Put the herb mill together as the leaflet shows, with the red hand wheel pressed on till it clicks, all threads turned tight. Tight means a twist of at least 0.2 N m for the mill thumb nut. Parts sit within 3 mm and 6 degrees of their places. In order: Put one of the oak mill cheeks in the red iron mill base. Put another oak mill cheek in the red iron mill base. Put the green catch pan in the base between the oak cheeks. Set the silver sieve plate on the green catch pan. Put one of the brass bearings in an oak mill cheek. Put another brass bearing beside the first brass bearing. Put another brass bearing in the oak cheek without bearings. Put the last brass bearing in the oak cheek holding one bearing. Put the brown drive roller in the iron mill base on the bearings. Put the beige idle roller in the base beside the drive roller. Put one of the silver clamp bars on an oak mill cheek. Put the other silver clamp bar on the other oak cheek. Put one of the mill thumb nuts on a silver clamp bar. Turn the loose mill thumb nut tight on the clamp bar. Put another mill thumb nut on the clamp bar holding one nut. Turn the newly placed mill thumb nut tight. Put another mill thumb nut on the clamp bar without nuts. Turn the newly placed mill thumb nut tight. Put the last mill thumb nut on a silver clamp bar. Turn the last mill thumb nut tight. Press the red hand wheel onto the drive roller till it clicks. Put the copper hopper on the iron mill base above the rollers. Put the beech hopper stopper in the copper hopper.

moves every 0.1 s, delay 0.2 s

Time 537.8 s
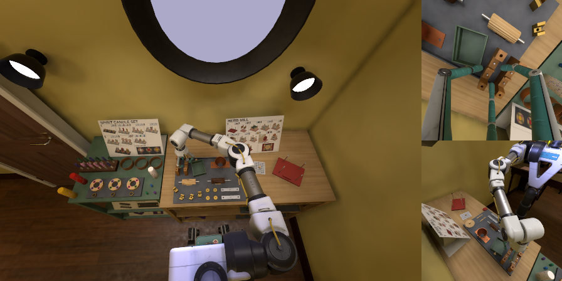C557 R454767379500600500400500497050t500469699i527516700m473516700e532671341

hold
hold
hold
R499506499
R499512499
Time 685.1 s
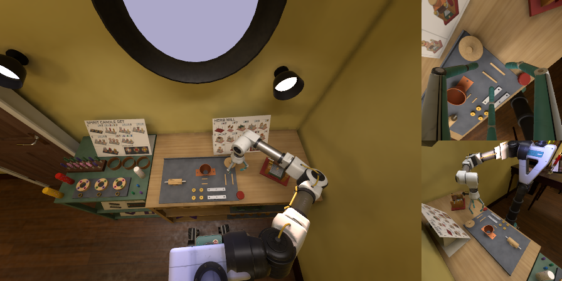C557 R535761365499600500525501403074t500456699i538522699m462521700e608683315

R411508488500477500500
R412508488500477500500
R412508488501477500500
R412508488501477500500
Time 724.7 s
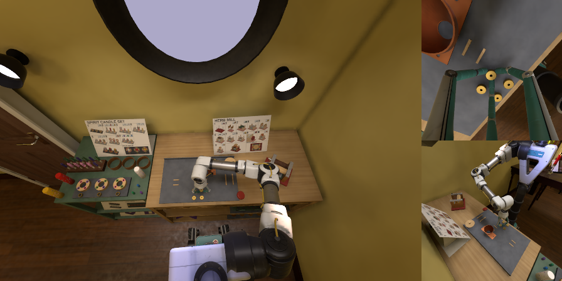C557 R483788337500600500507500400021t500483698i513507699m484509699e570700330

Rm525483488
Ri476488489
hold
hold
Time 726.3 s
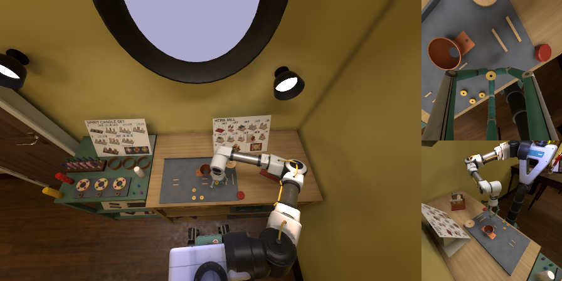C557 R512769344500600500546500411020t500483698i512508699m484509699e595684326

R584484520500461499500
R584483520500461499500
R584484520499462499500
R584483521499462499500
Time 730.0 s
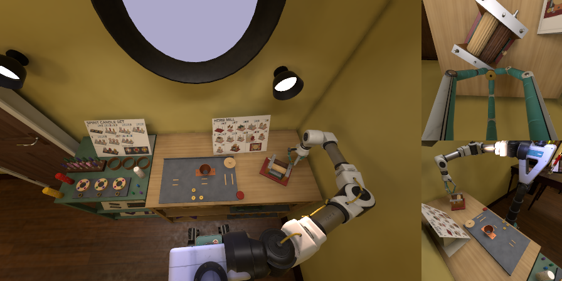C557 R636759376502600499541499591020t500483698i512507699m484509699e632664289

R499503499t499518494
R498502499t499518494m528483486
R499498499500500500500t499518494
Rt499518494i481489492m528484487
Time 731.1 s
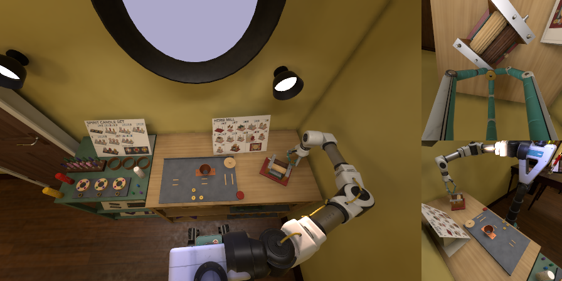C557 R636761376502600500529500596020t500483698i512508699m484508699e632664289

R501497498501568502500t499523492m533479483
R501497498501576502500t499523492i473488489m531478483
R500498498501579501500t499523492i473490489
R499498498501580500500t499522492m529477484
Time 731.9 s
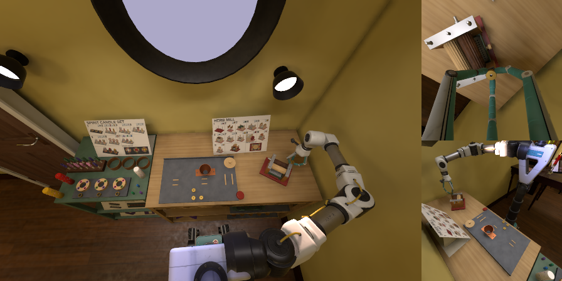C557 R637761376500600500600500503020t500483698i514506699m486510698e632665289

R498497499500580500500
R498498499500580500500t499522493m529476484
R497498499500580500500t499522492i473490488
R497498499500580500500
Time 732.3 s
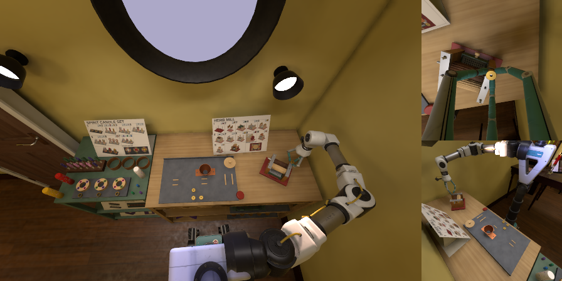C557 R637760376500600500569500427020t500483698i513507699m486510698e632664289

R497498500500580500500
R497498500500580500500
R497498500501580500500t499523492i472490488m530475483
R498498500501580500500
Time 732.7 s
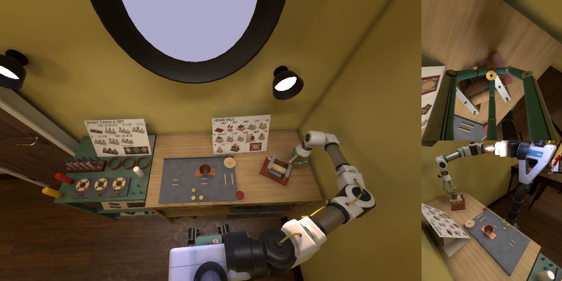C557 R637760376500600500491500400020t500483698i513507699m485510698e632664289

R498498500501580500500e499499503
R498498501500580500500
R498498501500580500500
R498498501500580500500
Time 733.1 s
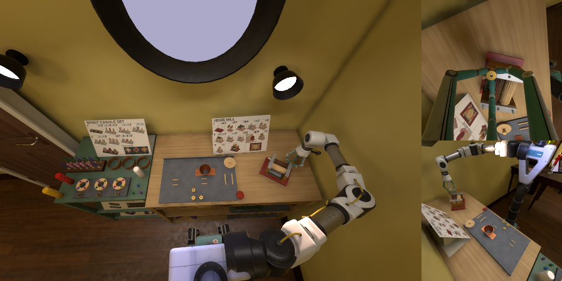C557 R637760376500600500420500440020t500483698i513508699m485510698e632664289

R499498501501580500500
R499498501501580500500
R499498501501580500500
R500498501501580500500
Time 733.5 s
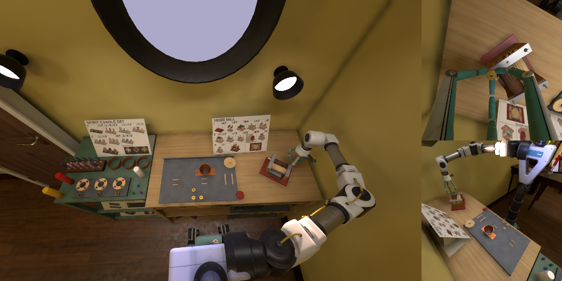C557 R637760376500600500402500521020t500483698i513508699m485510698e632664289

R500498501500580500500t499522492i471491488m529474483
R500498501500571500500
R500498500500549500500
R500498499501527500500t499524492i475485489m532473481
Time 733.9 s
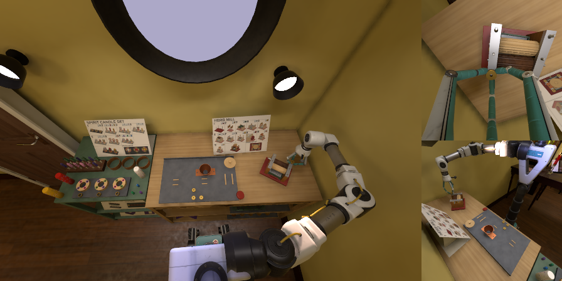C557 R637760376500600500450500587020t500483698i513508699m485509698e632664289

Rt499525491i476484488m533475481
Rt499525491i477483488m532476482
Rt499525491i480479488m533481483
Rt498522493i484480491m530484485
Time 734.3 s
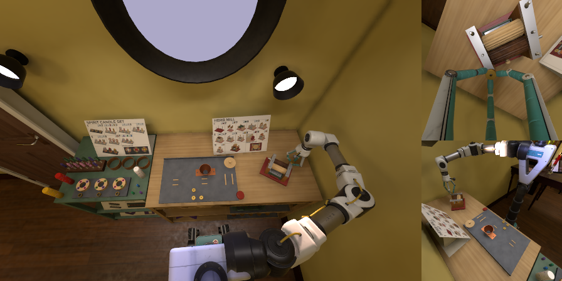C557 R637760376500600500490500600020t500482699i507513698m484504698e632664289

Rt499513496i490488495m519490492
R500498498500497500500t500502499i498498499m503498499
R500498498500487500500t500499500i500501500m499500500e498498506
R499498498500466499500t500499500i500501500m498500500
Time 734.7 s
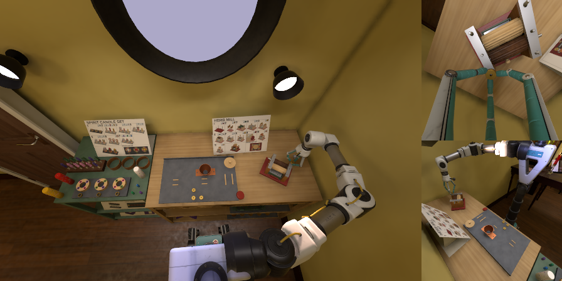C557 R637760376500600501491499600021t500482699i508513698m484505698e632664288

R499498499500446499500t500498500i501500500m498500500
R499498499500431499500t500498500i501500500m498501500
R499498499500425500500t500497500i503500500m498501500
R498498499500422500500t500499500i502500499
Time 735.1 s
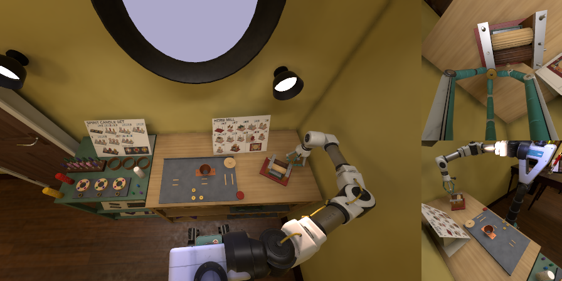C557 R637761376500600500466500594025t500480699i509516699m482505698e632664289

R498498498500422500500t500501500
R498498498500421500500
R499498499500421499500i500499500
R499498499500421499500
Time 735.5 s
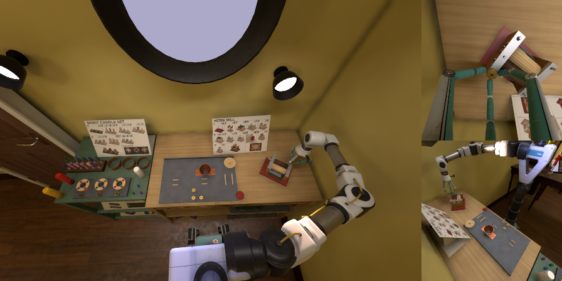C557 R637761376500600500405500531029t500478699i512516698m480506698e632664289

R499499499500421499500
R499499498500421500500i499499500
R499498498500421500500
R499498499500421500500e498499504
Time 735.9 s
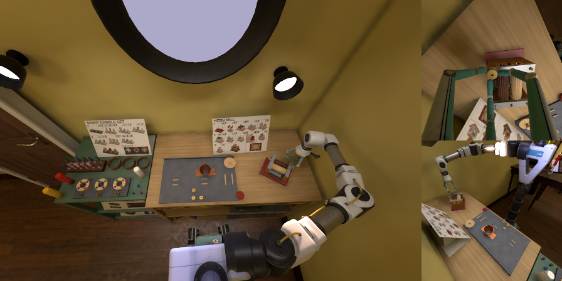C557 R637761376500600500413500450028t500479699i512516698m480506698e632665289

R499498499500421500500
R498498499500421500500
R498498499501421500500
R499498498501421500500
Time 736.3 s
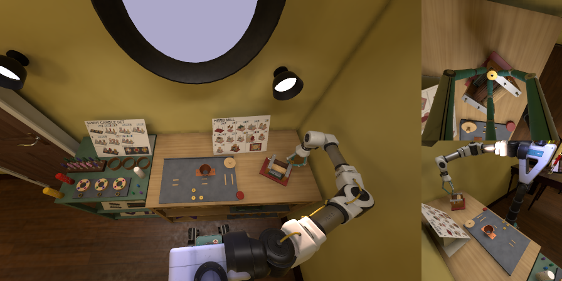C557 R637761376500600500479500402028t500479699i512516698m480506698e632665289

R499498498501421500500i499498500
R499498499500421500500
R498498499500421499500t500499500i502500500m500501500
R498499499500421499500i503500500
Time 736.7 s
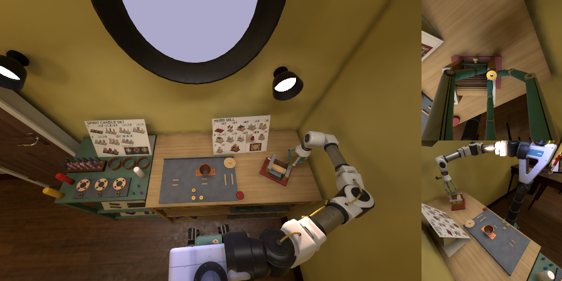C557 R637761376500600500558500419028t500479699i511515698m480506698e632665289

R499499498500421500500
R499498498500422500500
R499498498500422500500i504499500m500502500
R498498499500421500500t500499501i505498501m500503501e499499502
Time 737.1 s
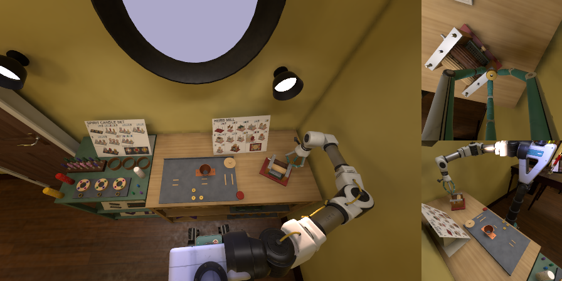C557 R637762376500600500599500489030t500478699i514515698m480507698e632665289

R499498499500421500500i505498501m499504501
R499498499500421500500i503498501
R499498499500430500500t500499500
R499498499500451500500i501499500m500501500
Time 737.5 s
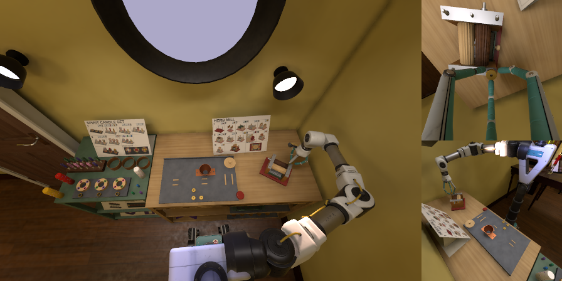C557 R637761376500600500575500566033t500477700i519513699m480510699e632664289

hold
hold
hold
hold
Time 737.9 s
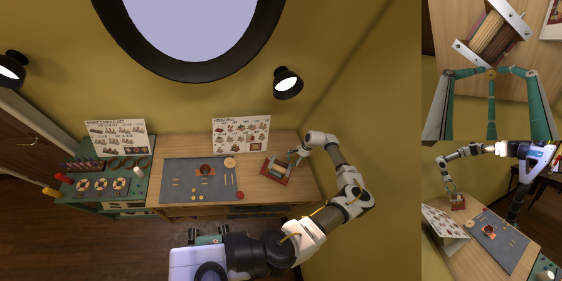C557 R637760376500600500533500594034t500476700i520512699m480511699e632664289

hold
R498498498500501500500t500505500i496498500m503498500
R498498497500503500500i496497500m504498500
R498498497500507500500t500505500i496497500
R498498497500515500500t500501500i496497500m504498500
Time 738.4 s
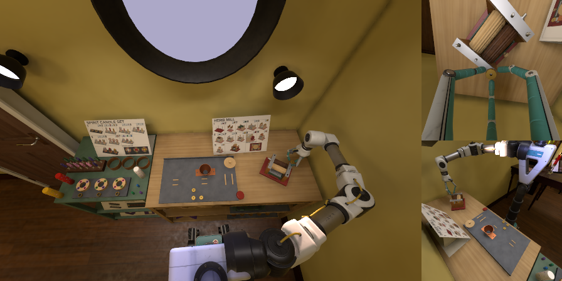C557 R637760376500600500532500595030t500479700i518511699m481511699e632664289

R499498498500535500500t500503499i497498499m503498499
R499499498500556500500t500512496i485492495m514492495
R499499498500572500500t500520492i476487489m524486489
R499498498500580500500t500522492i472486487m526484488
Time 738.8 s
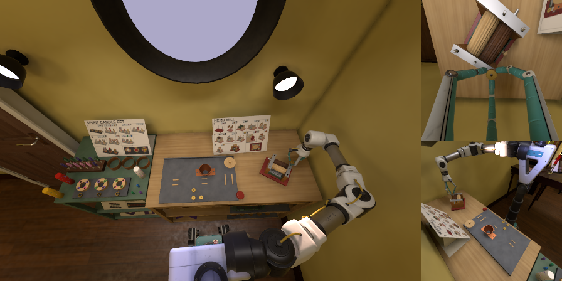C557 R637760376500600500551500586024t500482699i516508699m484510699e632664288

R499498498500583500500t500520493
R499498499500584500500t500522492i469484486m527481487e498499504
R499498499500584500500t500524491i467484484m529480485
R499498498500585500500m528480486
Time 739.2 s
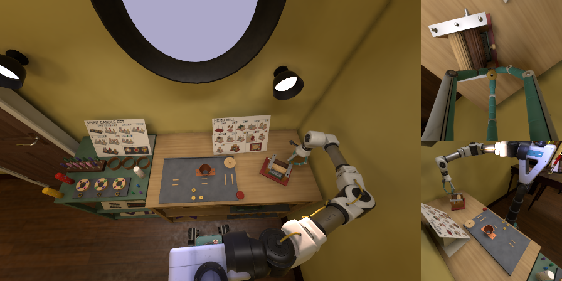C557 R637761376500600500595500532020t500484698i515507699m486510698e632665288

R499498498500585500500t500523491
R499498498500585500500
R499498498500584500500
R498498498500584500500
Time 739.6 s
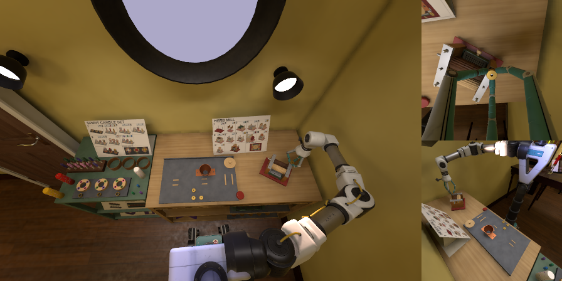C557 R637761376500600500578500437020t500484698i515507699m486509698e632665288

R498498498500584500500t500524491i467484484m530480485
R498498498500585500500
R498498498500585500500
R498498498500585500500e499499503
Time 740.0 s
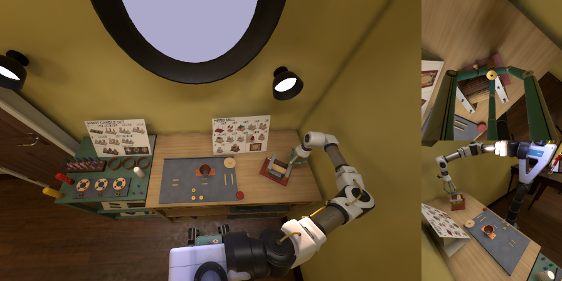C557 R637761376500600500500500400020t500484698i514507699m486509698e632665288

R498498498500584500500
R498498499500584500500
R498498499500584500500i467485485
R498498499500585500500
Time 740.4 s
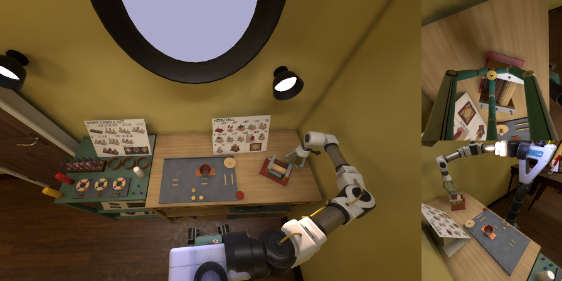C557 R637761375500600500429500429020t500484698i514507698m486509698e632664288

R498498499500585500500
R498498499500585500500
R498498499500584500500
R499498499501584500500
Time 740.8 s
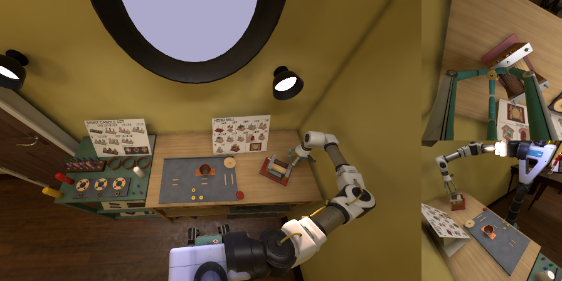C557 R637761376500600500401500510020t500484698i514508699m486509698e632664288

R499498499501584500500e499500502
R499498499501580500500
R499498499500560500500
R499498499500536500500
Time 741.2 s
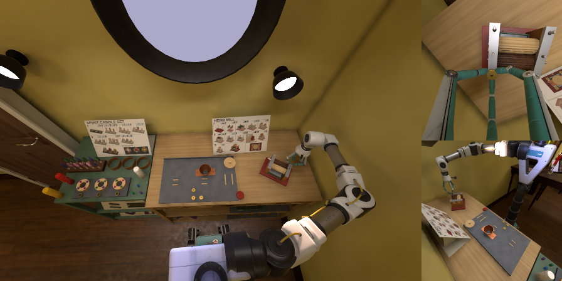C557 R637761376500600500455500589020t500484698i514508699m486509698e632664288

hold
hold
hold
hold
